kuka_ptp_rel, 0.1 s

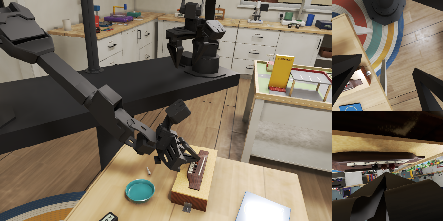R joints 35 49 76 90 29 -112, 543 -18 830, 31 80 -52, -94 33 -5, 0. L joints 52 25 64 3 94 53, 342 96 1009, -7 1 -100, -2 100 2, 66. Camera 890 -382 1228, -71 53 -47, 58 81 4

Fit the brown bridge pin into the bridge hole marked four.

R: PTP_REL {A1 -0.18, A2 -2.93, A3 2.11, A4 0.05, A5 0.00, A6 -0.05}
R: GRIP(36.0)
